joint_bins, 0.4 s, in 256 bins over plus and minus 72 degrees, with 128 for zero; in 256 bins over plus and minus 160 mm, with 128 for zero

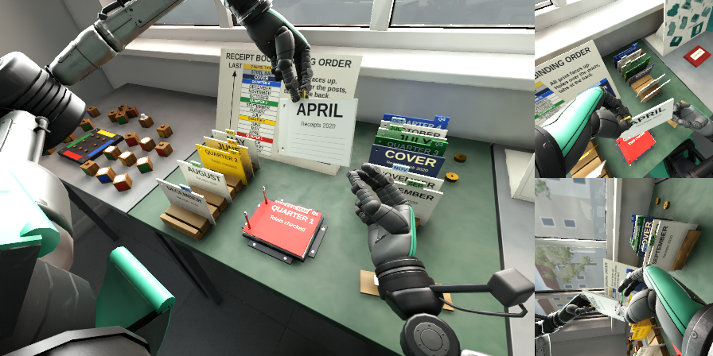R joints 71 29 -101 120 -48 -58 -131, 442 134 956, 29 85 43, 91 -10 -40, 19, tips 15 30 124, 24 64 125, 6 64 125, -10 40 66, -21 39 59. L joints 108 71 -78 94 110 -86 34, 499 281 1038, -40 -43 -81, -91 11 40, 0, tips 14 -40 124, 22 -53 126, 5 -53 125, -10 -43 56, -22 -42 51. Torso joints 191. Base. Head 38 36. Camera 152 54 1240, 52 50 -70, 60 -79 -12

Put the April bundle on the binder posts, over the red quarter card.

128 118 132 122 136 128 126 39 128 128 128 128 127 128 128 127 128 128 128 128 128 128 128 128 128 128 128 128 128 128 0 128 128 128 128 128 128 128 128 128 128 128 128 128 128 128 128 128 128 128 128 128
